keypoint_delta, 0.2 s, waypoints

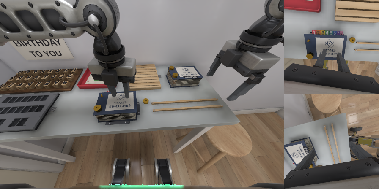R 270 220 243, 0 100 0, 7 0 -100, 110. L -74 241 217, 0 100 0, 99 0 -11, 35. Base. Head 0 49. Camera 341, 0 75 66, 100 0 0

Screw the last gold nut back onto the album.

R500500500 L530500512502500523498500477 B500500500 E499500
